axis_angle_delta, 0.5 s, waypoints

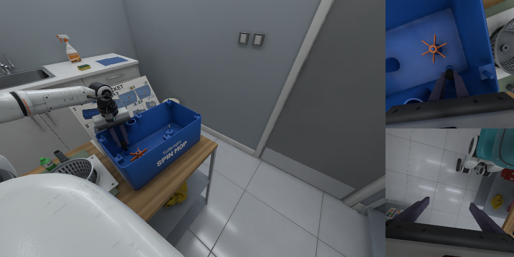R 301 -301 322, 0 0 -100, 0 100 0, 128. L 338 590 84, -2 0 -100, -95 31 2, 25. Base. Head 34 40. Camera 140 48 569, 63 43 -65, 56 -83 0

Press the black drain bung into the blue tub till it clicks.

left position: 0.0 0.0 -0.8; gripper: 1.5
base: 0.0 0.0 0.0
